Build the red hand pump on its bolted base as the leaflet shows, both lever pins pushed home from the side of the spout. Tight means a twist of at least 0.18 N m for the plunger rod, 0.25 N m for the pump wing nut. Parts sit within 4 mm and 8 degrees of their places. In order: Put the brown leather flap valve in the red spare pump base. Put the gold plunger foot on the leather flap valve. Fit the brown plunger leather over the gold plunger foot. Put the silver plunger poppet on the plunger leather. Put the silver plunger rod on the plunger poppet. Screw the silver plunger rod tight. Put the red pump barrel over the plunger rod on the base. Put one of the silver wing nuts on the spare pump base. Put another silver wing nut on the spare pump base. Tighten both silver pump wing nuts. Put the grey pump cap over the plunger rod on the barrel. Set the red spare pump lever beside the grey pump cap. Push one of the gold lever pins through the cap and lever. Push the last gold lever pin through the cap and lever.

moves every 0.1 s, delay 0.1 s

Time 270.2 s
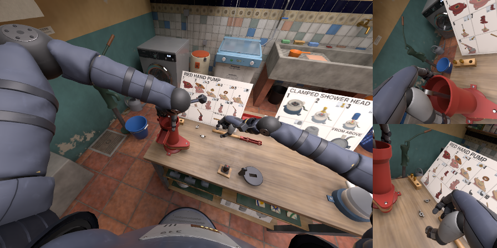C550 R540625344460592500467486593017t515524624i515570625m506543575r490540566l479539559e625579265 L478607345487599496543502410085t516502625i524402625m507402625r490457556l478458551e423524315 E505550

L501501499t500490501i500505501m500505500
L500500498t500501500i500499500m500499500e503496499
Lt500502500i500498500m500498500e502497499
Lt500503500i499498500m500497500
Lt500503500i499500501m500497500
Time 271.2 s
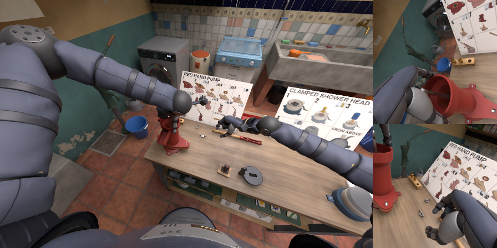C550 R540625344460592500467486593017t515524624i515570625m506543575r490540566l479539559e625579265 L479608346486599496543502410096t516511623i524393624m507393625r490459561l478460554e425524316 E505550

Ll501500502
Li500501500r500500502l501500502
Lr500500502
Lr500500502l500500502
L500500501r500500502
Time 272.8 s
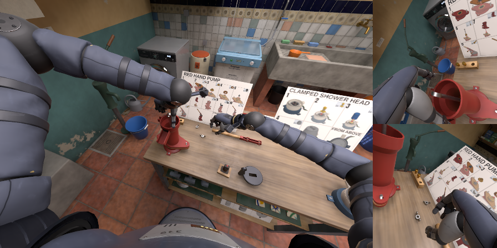C550 R533630353481598506449485585017t515524624i515570625m506543575r490540566l479539559e618582275 L477597346486599496542503409096t516512623i524395625m507393625r490460566l478461560e422520314 E505550

R468518538512485477500 L455509500502506493500e445506478
R468518537512485477500 L450521501502507492500e439517474
R469520533512485478500 L449526501502507492500e437528469
R472521529511486480500 L449526501502507492500e436538461
R481523520509490485500 L449525501503508492500e437546451
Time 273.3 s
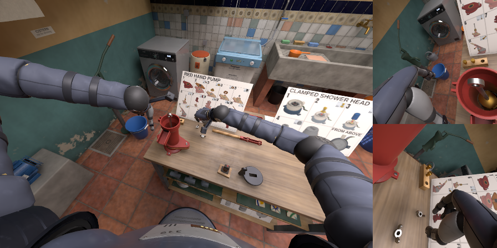C550 R518642374519594529422497562017t515524624i515570625m506543575r490540566l479539559e591584298 L451606347501600501529501404096t516512623i524395625m507393625r490460566l478461560e386530296 E505550

R490523510505494492500 L448525500503509491500e443546441
R496521502502498497500 L447524500504510489500e453543433
R500515500 L447523500504511488500
R501508499 L451522499504513486500
L456521498504514484500
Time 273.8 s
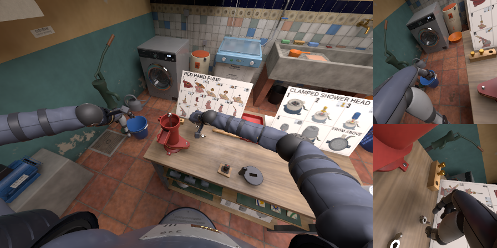C550 R515650378525591534419500558017t515524624i515570625m506543575r490540566l479539559e585587300 L427617347519598505512502401096t516512623i524395625m507393625r490460566l478461560e366547269 E505550

R501501500 L466515499505512486500
L477509501505508490500
L489504501503505495500
L497501501501502498500
hold
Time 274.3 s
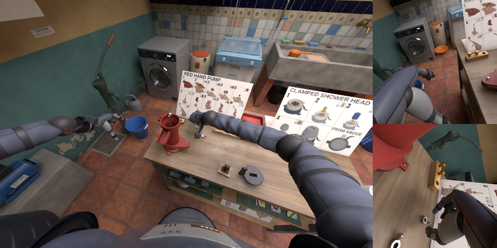C550 R515650378524591534419500558017t515524624i515570625m506543575r490540566l479539559e584588300 L414623346538592507497508400096t516512623i524395625m507393625r490460566l478461560e361552252 E505550

R500500500
hold
R499503501
R500506502
R501510502
R500512501
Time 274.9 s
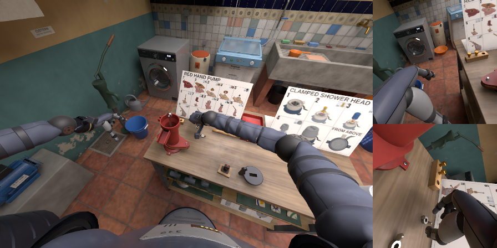C550 R515651378525591534419500558017t515524624i515570625m506543575r490540566l479539559e584588300 L414623347538592506497508400096t516512623i524395625m507393625r490460566l478461560e361552253 E505550

R500511500
R500507500t500503500i500498500
R500504500t500504500i500496500e498498500
R500502500t500504500
Rt500504500i499496500
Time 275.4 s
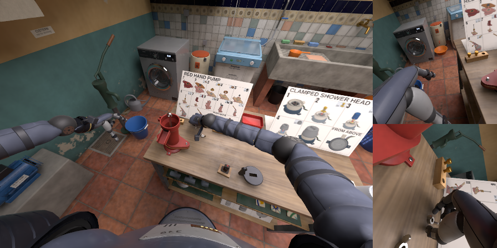C550 R515657378524591534419500558014t515526624i515568625m506543575r490540566l479539559e582590299 L414624347538592506497508400096t516512623i524395625m507393625r490460566l478461560e361552253 E505550

Rt500504500i500496500
Ri500496500
R500501500t501504500i501495500
Rt500504500i500495500
Rt500504500i500495500
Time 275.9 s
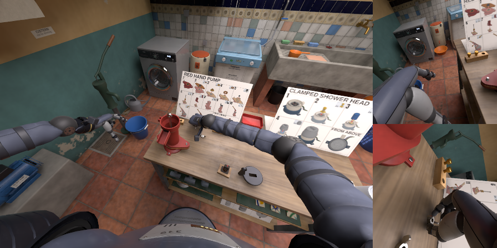C550 R515657379524591534419500558006t515532624i515563626m506543575r490540566l479539559e582590300 L414624347538592506497508400096t516512623i524395625m507393625r490460566l478461560e361552253 E505550

Rt500504500i501494500
Rt500501500i500496499
Rt501506498i502491497m500500498r500500499l500501499
Rt501512496i502487495m500500497r500500497l500500498
Rt502515495i503486495l501500497
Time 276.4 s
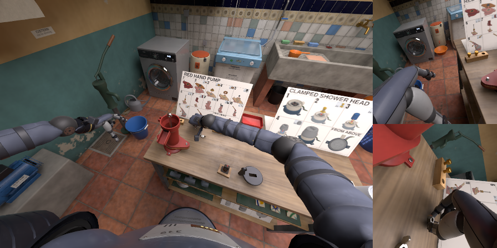C550 R515657379524591534419499558003t515533625i516560626m506544574r490540565l479539559e582590300 L414624347538592506497508400096t516512623i524395625m507393625r490460566l478461560e361552253 E505550

R501496500i502487495m500500497r500500497l501500497
R501488500i502486495m500500497r500500497
R496474503t501512496i501488496m500500497l500500498
R491463506t501508498i501493498m500500497r500500497l500500498
R485455509t501507498i501494498m500500497l500500498
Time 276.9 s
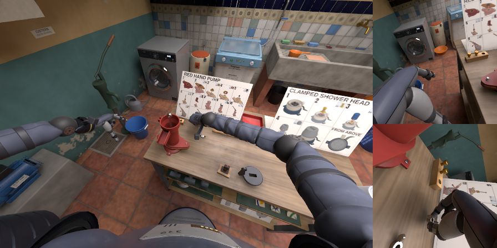C550 R514652379524591534419500558002t515534624i516559625m506544570r490540561l479539555e583588300 L414624347538592506497508400096t516512623i524395625m507393625r490460566l478461560e361552253 E505550

R482451512m500500497r500501498l500501498
R480449513m500500497
R479450512l500501499e485472515
R477451511r499501499l500501500
R474453509
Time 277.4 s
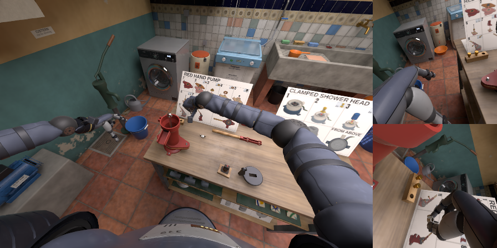C550 R505626385524591534419500558003t515534624i516560625m507544565r490541559l479540553e577576307 L414624347538592506497508400096t516512623i524395625m507393625r490460566l478461560e361552253 E505550

R466460503
R458469497501501500500
R452483489501502500500
R450495483500503500500e460493505
R450504480500503500500e461490503
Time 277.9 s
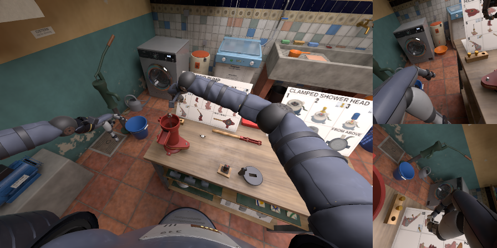C550 R485608385525591534420500559003t515534624i516560625m507544565r490542558l478541553e561567313 L414624347538592506497508400096t516512623i524395625m507393625r490460566l478461560e361552253 E505550

R451509478501503500500e462493500
R455516475500504500500e462501497
R459521471500506500500
R468527468500509500500
R477533465501512500500e474524489
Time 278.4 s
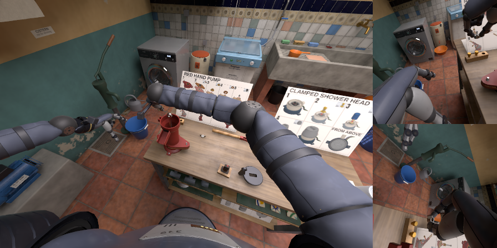C550 R461614372528591532425500566003t515534624i516560625m507544565r490542558l478541553e541565312 L414624347538592506497508400096t516512623i524395625m507393625r490460566l478461560e361552253 E505550

R490537466501514500500
R501538467500515500500
R510533474500514500500t501508498i501492498e498526490
R514528481500511500500t501510497i501490497m500501499r500501499l500501499
R511521490500507500500t501508498i501492498r500501498
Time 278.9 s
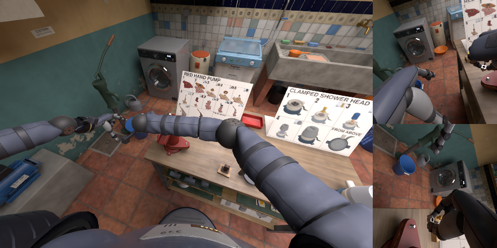C550 R457633355535590525443499582003t515534624i516560625m507544565r490542558l478541553e533579306 L414624347538592506497508400096t516512623i524395625m507393625r490460566l478461560e362552253 E505550

R505516497t501507498i501493498r500501499e499513495
R501509500e499513494
Rm500500501r500500501l501499501e499509496
R500500500
hold
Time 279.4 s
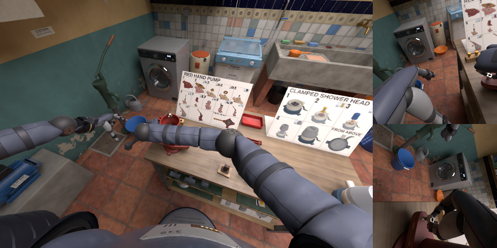C550 R459640352536590523448499586003t515534624i516560626m507545564r490543557l478541552e534586303 L414624347538592506497508400096t516512623i524395625m507393625r490460566l478461560e362552253 E505550

hold
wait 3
R500500501
hold
hold
R501500500
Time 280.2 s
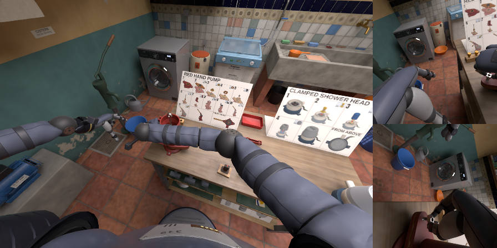C550 R459640352536590523448499585003t515534624i515560626m507545565r490542558l478541553e533586303 L414624347538592506497508400096t516512623i524395625m507393625r490460566l478461560e361552253 E505550

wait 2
R499502499
R499504499501500500500
R499506499
R500506500501500500500
R500505500
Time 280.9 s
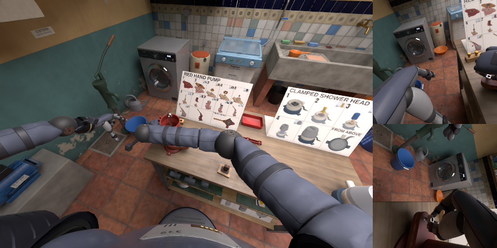C550 R459642352536590523448499585003t515534624i515560626m507545565r490542558l478541553e533587303 L414624347538592506497508400096t516512623i524395625m507393625r490460566l478461560e361552253 E505550

R500503500t501505499i501495499
R500502500t500502499i500498499
R500502500t500499500i500501500
Rt500498500i500502500
Rt500497500i500503500
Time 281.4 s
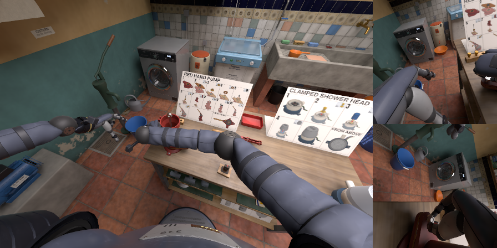C550 R459643352536590524448498585004t515533624i515561626m507545565r490542558l478541553e533588302 L414624347538592506497508400096t516512623i524395625m507393625r490460566l478461560e361552253 E505550

Rt500496500i499504500
Rt500494500i499506500m500499503r500500502l500499502
Rm500499504l501498503
Rm500500503r500497504l501498503
Rm500498504r500499503l501498503
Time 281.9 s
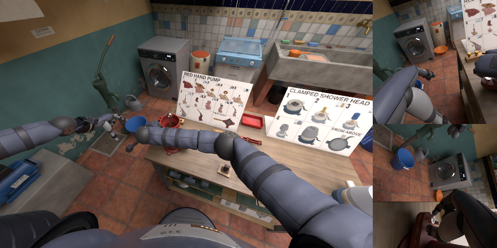C550 R459644352536590524448498585014t515527624i515568626m507544568r490542560l479539555e533588302 L414624347538592506497508400096t516512623i524395625m507393625r490460566l478461560e361552253 E505550

Rm500499504l500500502
Rm499500505r500500502l500500502
Rm500500502r500500502 Lt514491502i500494498m500498500r500500501
Rm500501502r500500502l500500502 Lt545464498i501480490m499489497r500501513l500501503
Rr500500502 Lt559434481i502471482m499469489r497478546l497494527
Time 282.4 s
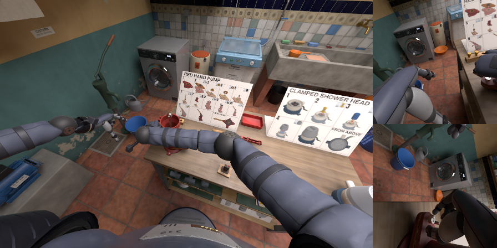C550 R459644352536590524448498585015t515526624i515569626m506543573r490541564l479538558e533588302 L414624347538592506497508400096t523508625i524393624m507392625r490460567l478461560e361552253 E505550

Lt542414461i503467474m498460480r493427549l488462544
Lt501418454i502479482m498472485r493397516l479426527
Rr500499501 Lt482447468i501488488m499486489r495416486l483424499
Lt483476486m500495495l494456486
Lt492495499i497507507m500503502r500492492l500486489
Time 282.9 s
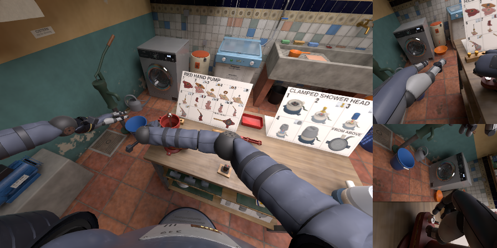C550 R459644352536590524448498585015t515526624i515569626m507544574r490540566l478538559e533588302 L414624347538592506497508400032t564403578i526359600m504351606r482360603l459386594e361552253 E505550

Lt496511508i491533523m499534518r501520514l501502501
Lt488526512i490567527m500585509r504570518l506534514
Lt477539508i494577516m501595473r507597485l515571500
Lt467544495i499560502m502566454r506578452l516572471
Lt474532492m502525464r504535454l507545459
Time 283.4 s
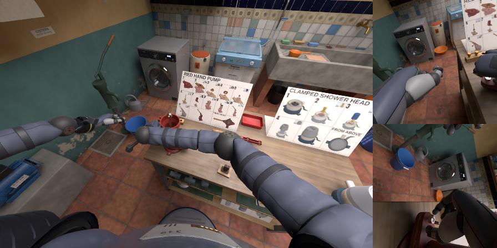C550 R459644352536590524448498585015t515526624i515569626m507544574r490540566l478538559e533588302 L414624347538592506497508400000t548423589i516420629m504432615r486425616l470417603e361552253 E505550

Lt486518495i501510498m501505487l504512469
Lt495504497i501505499m500501497r500501493l504500489
R501499499 Lt498503499m500500495r500500495l502499496
R501494499 Li500502499
R500487501t500498500i500501500
